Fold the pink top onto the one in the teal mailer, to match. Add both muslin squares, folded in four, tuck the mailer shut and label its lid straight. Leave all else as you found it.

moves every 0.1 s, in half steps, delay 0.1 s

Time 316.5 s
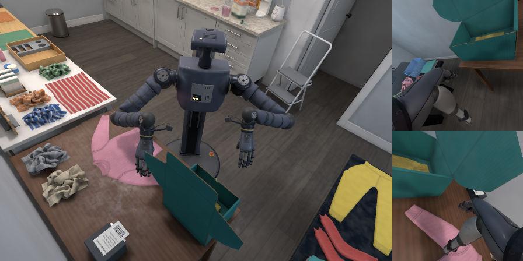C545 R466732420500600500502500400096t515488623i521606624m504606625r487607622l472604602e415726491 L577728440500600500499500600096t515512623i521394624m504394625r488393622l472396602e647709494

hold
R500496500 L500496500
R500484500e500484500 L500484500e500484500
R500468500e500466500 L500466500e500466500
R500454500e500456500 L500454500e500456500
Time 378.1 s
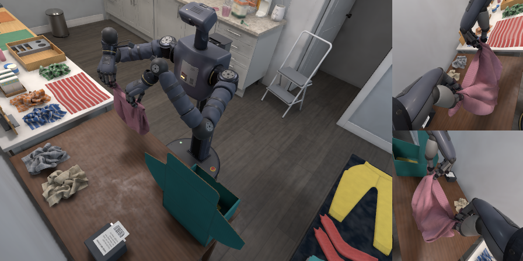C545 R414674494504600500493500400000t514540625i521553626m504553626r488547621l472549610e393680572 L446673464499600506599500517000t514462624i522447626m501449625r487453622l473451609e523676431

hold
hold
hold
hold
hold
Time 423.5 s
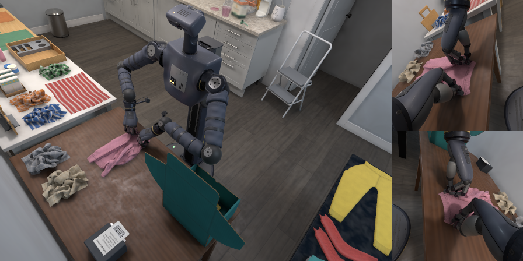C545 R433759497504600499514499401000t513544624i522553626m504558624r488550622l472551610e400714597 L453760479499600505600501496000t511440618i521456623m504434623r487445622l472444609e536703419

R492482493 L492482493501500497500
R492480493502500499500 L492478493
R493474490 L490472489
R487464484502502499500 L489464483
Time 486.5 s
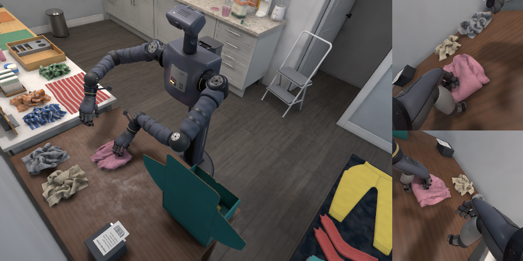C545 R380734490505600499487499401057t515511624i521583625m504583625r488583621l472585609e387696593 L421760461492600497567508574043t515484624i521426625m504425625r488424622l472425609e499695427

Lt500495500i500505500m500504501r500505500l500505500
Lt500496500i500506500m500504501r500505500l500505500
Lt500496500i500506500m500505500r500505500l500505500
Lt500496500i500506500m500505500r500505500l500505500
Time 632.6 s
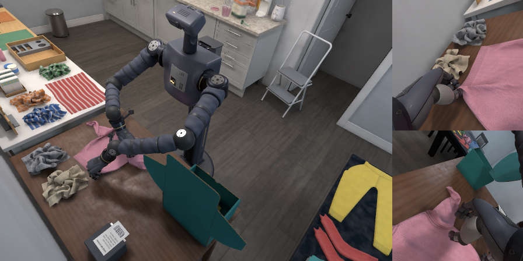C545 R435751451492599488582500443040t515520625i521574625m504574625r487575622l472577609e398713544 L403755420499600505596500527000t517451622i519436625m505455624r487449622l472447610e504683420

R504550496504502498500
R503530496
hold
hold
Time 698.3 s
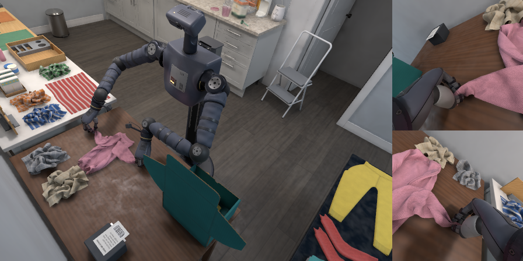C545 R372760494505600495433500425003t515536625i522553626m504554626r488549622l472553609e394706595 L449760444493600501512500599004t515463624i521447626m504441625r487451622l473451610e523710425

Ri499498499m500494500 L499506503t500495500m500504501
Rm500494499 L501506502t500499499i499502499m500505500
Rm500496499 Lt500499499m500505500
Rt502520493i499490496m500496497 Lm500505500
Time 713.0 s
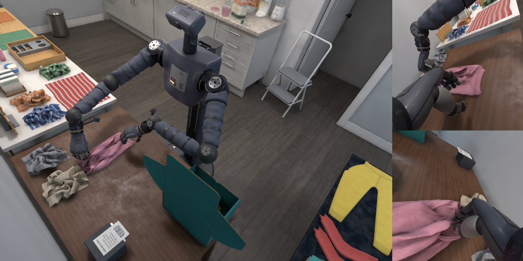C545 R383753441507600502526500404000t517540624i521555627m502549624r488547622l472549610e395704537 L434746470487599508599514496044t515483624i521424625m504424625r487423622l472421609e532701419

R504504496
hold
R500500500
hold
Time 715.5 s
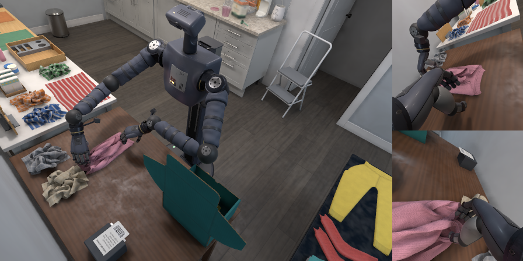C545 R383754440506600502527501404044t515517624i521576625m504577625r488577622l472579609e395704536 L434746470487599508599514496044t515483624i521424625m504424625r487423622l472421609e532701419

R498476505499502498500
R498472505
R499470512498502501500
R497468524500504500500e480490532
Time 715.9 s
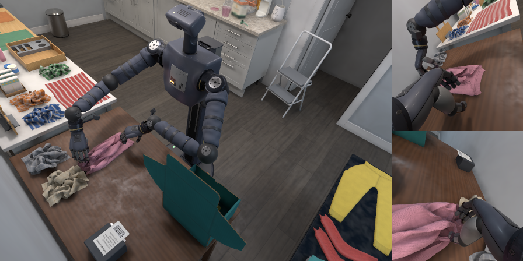C545 R383748441507600501526500403044t515517624i521576625m504577625r488577622l472579609e393703539 L434746469487599508599514496044t515483624i521424625m504424625r487423622l472421609e532701419

R498466537500506500500
R498464541
R499470538499504498500
R499484521
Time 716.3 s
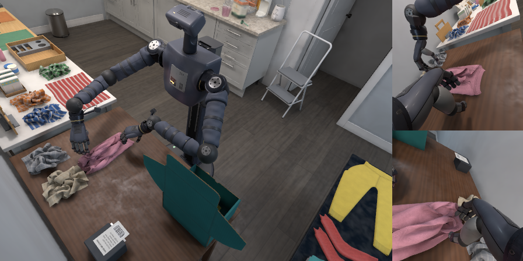C545 R383741450507600501523499403044t515517624i521576625m504577625r488577622l472579609e389702549 L434746470487599508599514496044t515483624i521424625m504424625r487423622l472421609e532701419

R501496506502500499500
hold
hold
R505500529500506500500t500498500i500502500m500502500r500502500l500502500 L498500501502496499500t500502500i500498500m500498500r500498500l500498500
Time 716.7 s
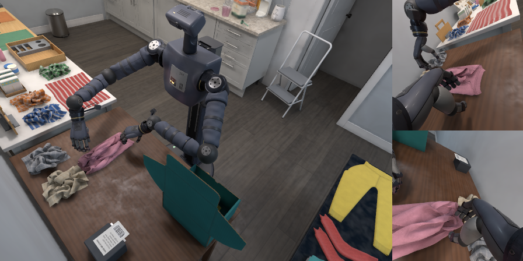C545 R383740450507600501523500403044t515517624i521576625m504577625r488577622l472579609e388702549 L434746469487599508599514496044t515483624i521424625m504424625r487423622l472421609e532701419

R510498560499512498500 L497502504501490497500
R510498573499514498500 L496502506501488497500e489506505
R512498572501514497500 L496502506501488497500
R513498570501514497500 L496502502501488497500
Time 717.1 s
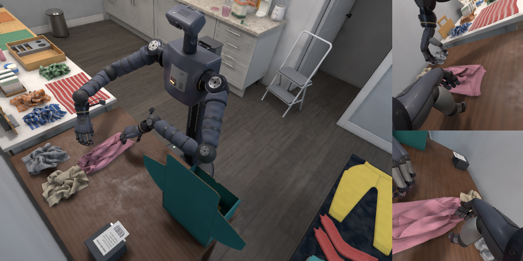C545 R385740464508600500513499401048t515516624i521578625m504579625r488578622l472580609e387703565 L434746470488599508599512504047t515484624i521422625m504422625r487422622l472419609e530703420

R517500570502514499500 L498504501501486497500
R532508573499518498500 L496504502503484496500
R549516579496520497500 L494506505503484496500
R558518580496522497500 L494506505503482496500
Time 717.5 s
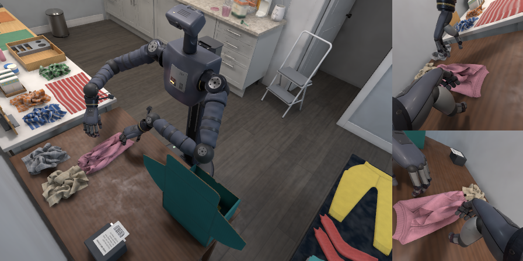C545 R392741480509600498500498400048t515516624i521578625m504579625r488578622l472580609e388703584 L433747471490599508598509516047t515484624i521422625m504422625r487422622l472419609e527706422

R558520576496522497500 L496508504503482496500
R548528552497518499500 L496512506500484496500
R538534526499512503500 L495516507496486497500
R533538512497508504500 L493516508496486497500
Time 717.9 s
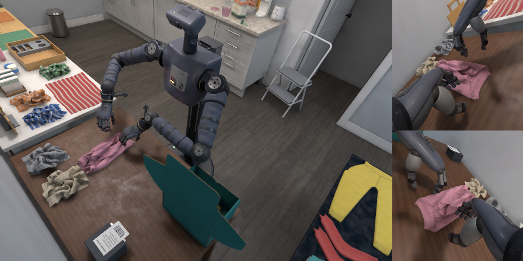C545 R402746491509599494487496401048t515516624i521578625m504579625r488578622l472580609e392702597 L432749472491599508596506527047t515484624i521422625m504422625r487422622l472419609e525708424

R530538510497508504500 L494518505496486497500
R519532506 L496518504
R507524501 L497518504
R501520497 L497520499e500502500
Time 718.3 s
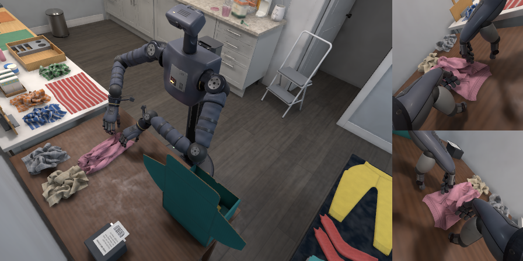C545 R407753493506600493483494402048t515516624i521578625m504579625r488578622l472580609e395706600 L431753473492600505594506534047t515484624i521422625m504422625r487422622l472419609e521712428

R501520497 L499522498
R499520498 L499520498
R499520498 L498518501
L498512501
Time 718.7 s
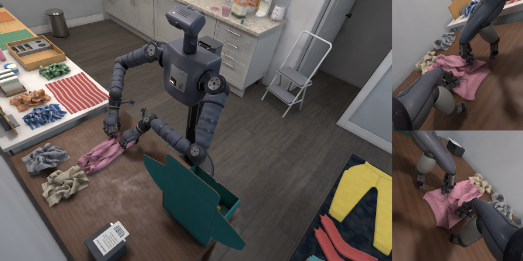C545 R407758492506600493483494402048t515516624i521578625m504579625r488578622l472580609e397708599 L430758473492600505594506534047t515484624i521422625m504422625r487422622l472419609e522714429

hold
R500500500
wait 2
R500502500 L500504500
R500506500 L500508500
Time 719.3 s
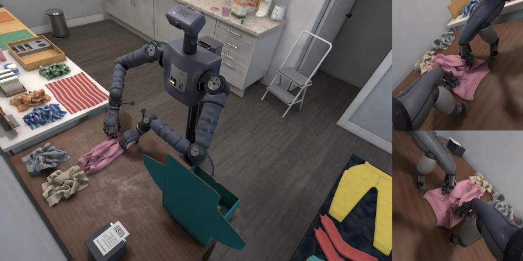C545 R407759492506600493483494402048t515516624i521578625m504579625r488578622l472580609e397709599 L430759473492600505594506534047t515484624i521422625m504422625r487422622l472419609e522714429

R502508499 L500510500
R502506499 L500510500
R500504500 L500510500
R500504500m500500501 L500512500
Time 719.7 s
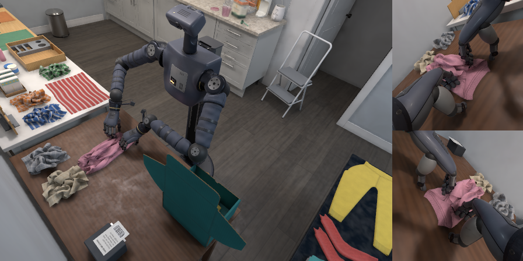C545 R407760492506600493483494402048t515516624i521578625m504579625r488578622l472580609e397709599 L430760473491600505594506534047t515484624i521422625m504422625r487421622l472419609e522714429

hold
R500504500500500500500
Rm501500501 Li500499501
Lm501499501
R500504500502500499500t500504500i500496500m500496500r500496500l500495500 Lt501496500i500504500m500503500r500504500l500504500
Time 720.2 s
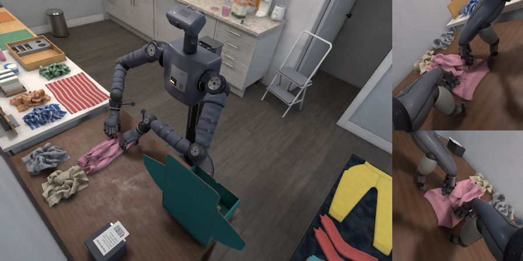C545 R407760492506600492483493402048t515515624i521578625m504578626r488578622l472580609e397709599 L430760473492600505594506534047t515485624i521422626m504422625r487421622l472419609e522714429

R499506498505500497500t500505500i500495500m500494500r500495500 L500510500503500496500t501495501i500506500m500504501r500505500l500505500
R499506498508500494500r500495500l500495500 L497510499506500495500t500495500m500505500r500505500l500505500
R499506498509500491500t500504500i500496500m500495500r500495500l500495500 L497510499507500492500t500495500i500505500r500505500l500505500
R502506499510500493500t500503500i500496500m500495500r500495500l500495500 L500510500509500491500t500496500i500506500m500504501r500505500l500505500
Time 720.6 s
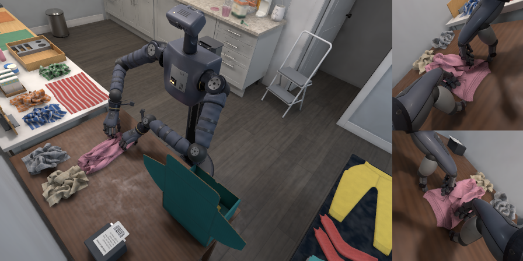C545 R407760492509599496483497402038t515520624i521573625m504574625r488573622l472574609e396709597 L429760473494600508594503534038t515480624i521427626m504426624r487427622l472425609e521714429

Rt500503500i500496500m500495500r500495500l500495500 L501510502t500496500i500506500r500505500l500505500
R503506501t500504500i500496500m500496500r500495500l500495500 Lt500496500i500506500m500503501r500505500l500505500
R503508501i500496500m500496500r500494500l500495500 L502512504t500496500i500507500m500504501r500505500l500505500
R503508501t500504500i500496500m500496501r500495500l500495500 Lt500496500i500507500r500505500l500505500
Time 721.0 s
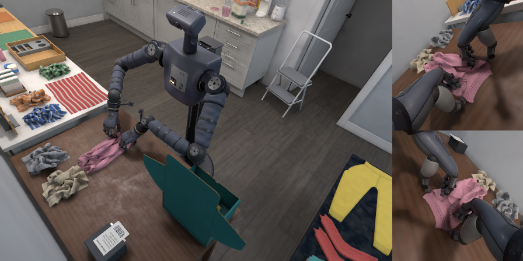C545 R407760491510599498483500402029t515524624i521569625m504569624r488566622l472568609e396710596 L429760473495599510594501534028t515475624i521433626m504431624r487433622l472432609e520714429

R503506501t500504500i500496500r500494500l501495500 L502512504t500496500i500507499m500503501r500505500l500505500
R504508500t500504500i500496500m500497501r500494500l501495500 L501512502t500495500i500508499m500503501r500505500l500505500
Rt500504500i500495500m500496500r500494500l500495500 L501512502t500495500i500508499m500503501r500505500l500505500
R503508501t500504500i500495500m500496501r500494500l500495500 L502510504t500495500m500503501r500505500l500505500
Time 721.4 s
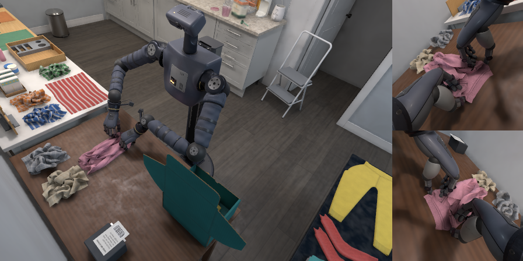C545 R408760491510599498483499402022t515528624i521564625m504564625r488560622l473562609e396710596 L428760473495599510594501534018t515471625i521440626m504436624r487439622l472437609e520714429

R503508501t500504500i500495500m500497501r500494500l500495500 L502510504t500495500i500506500m500503501r500505500l500505500
R503508501t500504500i500495500m500497501r500494500l500495500 Lt500495500i500506500m500503501r500505500l500505500
R503508501t500505500i500495500m500496501r500494500l500495500 L501512502t500495500i500506500m500503501r500505500l500505500
R503508501t500505500i500495500r500494500l500495500 L501512502t500494500i500508499m500503501r500506500l500506500
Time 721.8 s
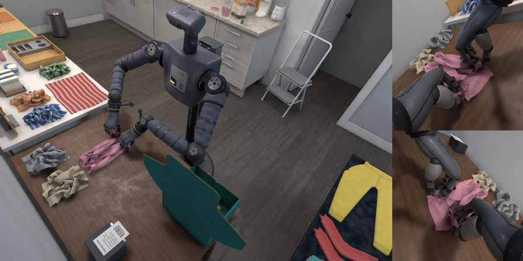C545 R408760491510599498483500402011t515533624i521558626m504559625r488551622l472555609e396710595 L428760473496599510594501534007t516465625i521446626m504441624r487446622l472444609e520714429

R504508500t500505500i500494500m500496501l500495500 L502512504t499494499i500507498m500503501r500506500l500506500
Rt500505500i500494500m500496501l500495500 L502512504t499492499m500503501r500506500l500505500
Rt499505500i500494500m500496501 Lt500496499i500503499m500503501
Rt499506499i500493498m500496500 Lt501488497i499506498m500500501r500501500l501500500
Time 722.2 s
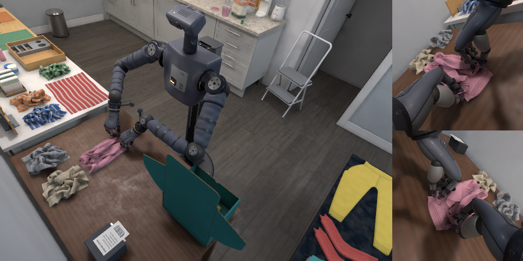C545 R409759490510599498483500402002t516537625i522554626m504554625r488547622l472550609e396711595 L428760474496599510594501534003t515464626i521448626m504444624r487452622l472450609e519714430

Rt500508499m500495500 Lt503472488i498515493m500504498l501500500
Rt500512497i499493498m500498499 Lt505459478i497523489m500508496
Rt503529488i498486494m500494497 Lt506455474i497526487m500509496
Rt505543478i496477489m501490495 Lr500501500
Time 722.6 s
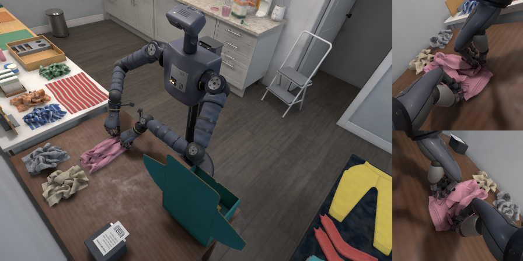C545 R409760490510599498483500402000t515537626i522551626m504551625r488547622l472549609e396711595 L428760474496599510594501534000t515462625i521448626m504446623r487452622l473450609e519714430

Rt506546473i494474486m501489494 Li497527486m501508496
R502504504i492477488 L504506503t506455474m501508496
R503498505498500501500i494475486 L505500506497498499500i496528486
R503494505496500502500 L506496508
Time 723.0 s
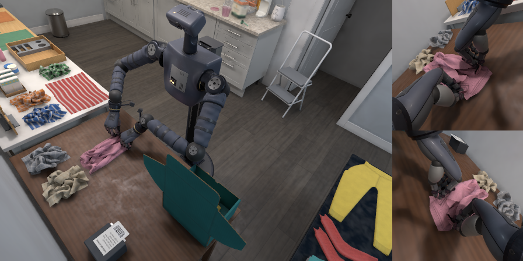C545 R409759491510599498483499402000t513541625i523550626m504551625r488547622l472549609e397711596 L428760474496599509594501534000t515461625i521447626m503447623r487453622l473450609e519714430

R504490504496500502500i495474486 L506490508496500502500m501509496
R506484508496500504500 L509486509495500503500
R510482511494500505500 L513484513493498504500
R512482514494498505500 L513482516492498506500
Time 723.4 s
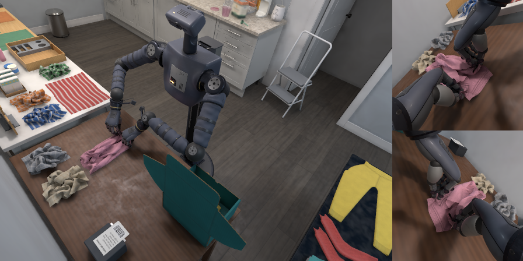C545 R411756492507600494483495402000t513541624i522551626m503551625r488547622l472549609e397709599 L430757476494600506594504535000t516462625i522448626m503447623r487453622l473450609e519715430

R512482514494498505500 L513480516494498505500
R507488510496498504500 L507486510496498504500
R504496503
hold
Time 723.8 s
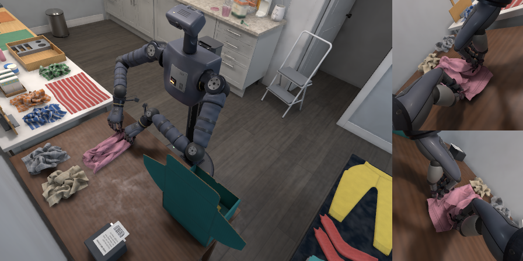C545 R412754494504600491484492402000t513541624i522551626m503551625r488547622l472549609e397708601 L432754478490600502593508536000t516462625i522448626m503447623r487453622l473450609e519715431

L500502500
hold
hold
R501498502 L503498501
R505494511 L509494509
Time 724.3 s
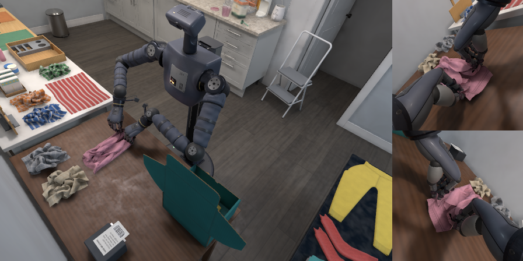C545 R412754494504600491484492402000t513541624i522551626m503551625r488547622l472549609e397708601 L432754478491600502593508536000t516462625i522448626m503447623r487453622l473450609e519715431

R511490521498498501500 L518490518
R513488525 L521488523498498501500
R514488527498498501500 L521486523
R513490525500498500500 L521486523e496502502
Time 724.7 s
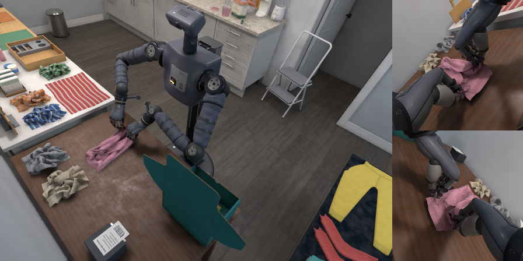C545 R415751499504599490486491401000t513541624i522551626m503551625r488547622l472549609e397704606 L436751483490600501593509537000t516462625i522448626m503447623r487453622l473450609e519717432

R513490525500498500500 L522488520500498500500e496502502
R513488525500496500500 L522488520e498506505
R512486523 L521488519502498499500e497506508
R503476510503498496500 L511478508503498496500e493496499
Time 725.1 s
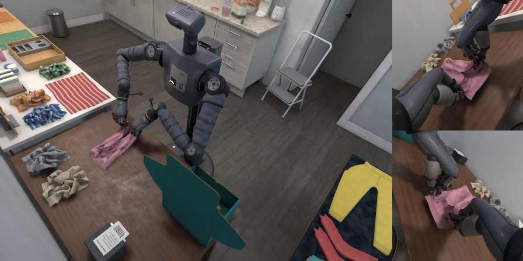C545 R417749504504599490488491401000t513541624i522551626m503551625r488547622l472549609e397700610 L440749487490599501592509538000t516461625i522448626m503448623r487453622l473450609e519718433

R491468496506498495500 L499466494506498495500e487488493
R485462488508498494500 L493462486508498494500e487484488
R486462485508498494500 L492462484508498494500e489482488
R481462476512498492500 L485460474510498493500
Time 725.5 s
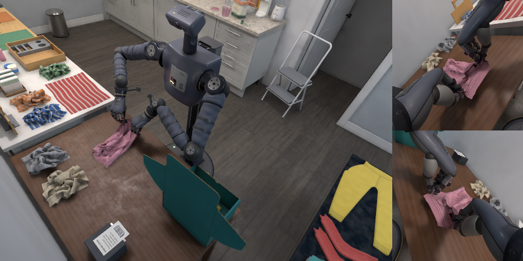C545 R415742503508600494489495401000t513541624i522551626m503551625r488547622l472549609e395696609 L440742485494600506592503540000t516461625i522448626m503448623r487453622l473450609e517716432

R473462464513500491500 L477460463513500491500
R468462458515500490500 L470462454514500488500
R467464456515500490500 L469466453514500488500
R469474457513500491500 L469474457513500491500
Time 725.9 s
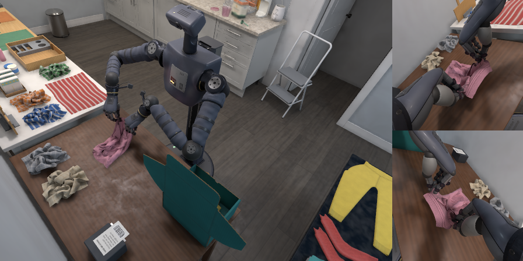C545 R409733495516599506489508401000t513542624i522551626m503551625r488547622l472549609e389699594 L434733477502599517591491540000t515460625i522448626m503448623r487453622l473450609e514709428

R470484459512500492500 L470484459512500492500t507456474
R470490459510500493500 L470490459510500493500
R469490457508500494500 L469492457508500494500
R469490457508500494500 L469490457509500495500
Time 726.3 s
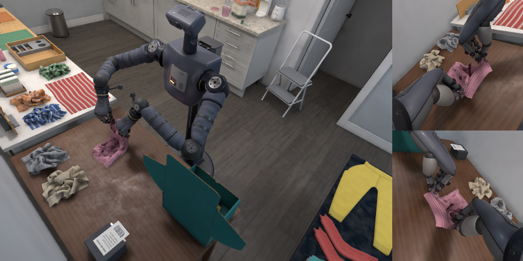C545 R402730486522597514490516402000t513542624i522551626m503552625r488547622l472549609e386701580 L428730468508597524591483539000t514460625i522448626m503448623r487453622l473450609e512705426

R471492461509500495500 L473490460511498495500
R482496478505500497500 L484494477e493486495
R495498494502500499500 L495498494t507457474
hold
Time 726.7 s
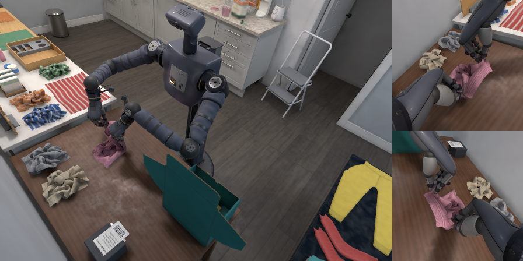C545 R398729481525595518491521403000t513542624i522551626m503552625r488547622l472549609e385701573 L424729463510595529590479538000t514460625i522448626m503448623r487453622l473450609e511703425

hold
hold
hold
L501502497
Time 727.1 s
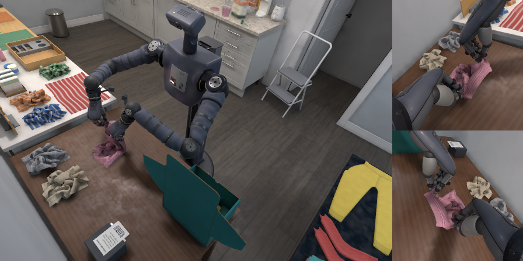C545 R399729481524595518491521403000t513542624i522551626m503552625r488547622l472549609e385701573 L424729463510595529590479538000t513459624i522448626m503448623r487453622l473450609e511703425

hold
hold
hold
R486508476506500495500 L485508474506502495500
R469516453513502491500 L469516451511504490500
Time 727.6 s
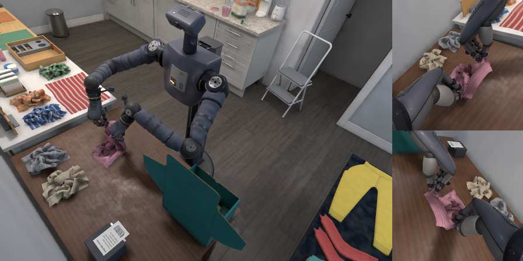C545 R399729481524595518491520403000t513542624i522551626m503552625r488547622l472549609e385701573 L424729463510595529590479538000t513459624i522448626m503448623r487453622l473450609e511703425

R462520443517502489500 L461520441514502488500
R463522445517502489500 L461520441515502490500
R467524452513502491500 L466524450513502491500
R473528460510502493500 L470530459512502492500
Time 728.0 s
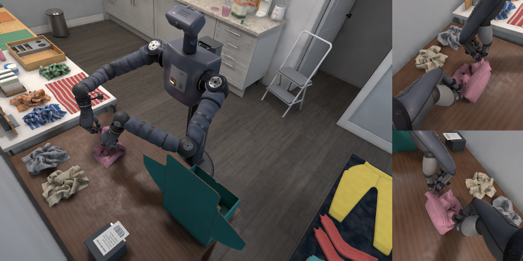C545 R392733470533590528492532406000t513542624i522551626m503552625r488547622l472549609e386700557 L417733451518591538589468534000t513459624i522448626m503448624r487453622l473450609e507701426

R474532462510502493500 L473532460510502493500
R473534464510502493500 L474532462510502493500
R479530472509502495500 L480528470508502494500
R487524482507502496500 L487524479506500495500
